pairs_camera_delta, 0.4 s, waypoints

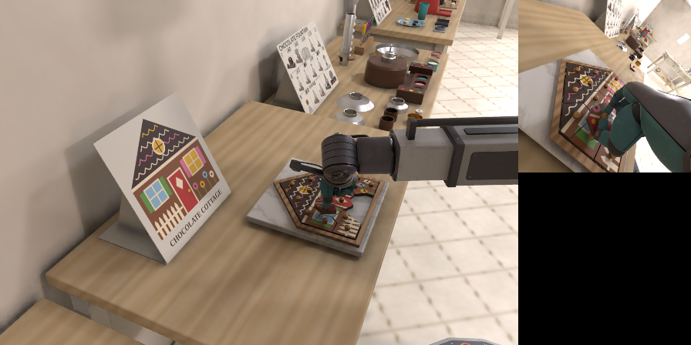R 163 77 1079, -7 84 54, 31 -50 81, 0, tips 18 36 104, 19 58 104, 7 33 70, -8 29 64, -17 31 57. Base. Camera 721, 4 -83 -55

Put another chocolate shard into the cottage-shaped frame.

position x=+85 y=-25 z=+52 rotation rx=-0.7 ry=+19.3 rz=+12.4 thumb thumb_x=+0 thumb_y=+4 thumb_z=-3 index index_x=+1 index_y=-6 index_z=-3 middle middle_x=+0 middle_y=+0 middle_z=+0 ring ring_x=+0 ring_y=+1 ring_z=+0 little little_x=+1 little_y=+0 little_z=+1 | base forward=+0 left=+0 turn_left=+0.0
